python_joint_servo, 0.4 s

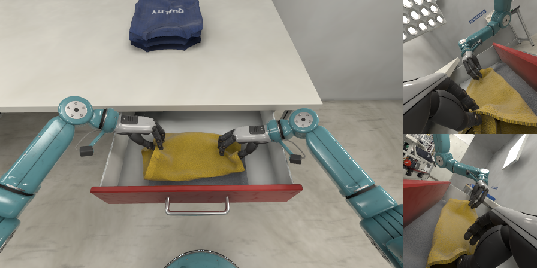R joints 34 26 -29 85 91 -70 -62, 469 -87 710, -13 43 -89, 21 89 40, 30, tips 15 24 124, 21 69 125, 4 70 125. L joints 34 33 -25 95 86 -72 -51, 477 130 744, -8 -34 -94, -26 92 -31, 0, tips 15 -36 126, 21 -53 126, 3 -50 127. Torso joints 199. Base. Head 0 56. Camera 187 0 1239, 56 0 -83, 0 -100 0
right.servo_j([0.600, 0.459, -0.499, 1.491, 1.592, -1.227, -1.074])
right.gripper.move(0.030)
right.move_thumb(0.015, 0.024, 0.124)
right.move_index(0.021, 0.069, 0.125)
right.move_middle(0.004, 0.070, 0.125)
left.servo_j([0.599, 0.570, -0.435, 1.664, 1.509, -1.258, -0.891])
left.gripper.move(0.000)
left.move_thumb(0.015, -0.036, 0.126)
left.move_index(0.021, -0.053, 0.126)
left.move_middle(0.003, -0.050, 0.127)
torso.move(0.199)
base.move(0.000, 0.000, 0.000)
head.move(0.001, 0.979)

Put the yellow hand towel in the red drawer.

right.servo_j([0.601, 0.462, -0.498, 1.501, 1.591, -1.228, -1.064])
right.gripper.move(0.027)
right.move_thumb(0.015, 0.026, 0.124)
right.move_index(0.021, 0.068, 0.125)
right.move_middle(0.004, 0.068, 0.125)
left.move_thumb(0.017, -0.057, 0.118)
left.move_index(0.020, -0.040, 0.121)
left.move_middle(0.004, -0.043, 0.123)
head.move(0.001, 0.976)
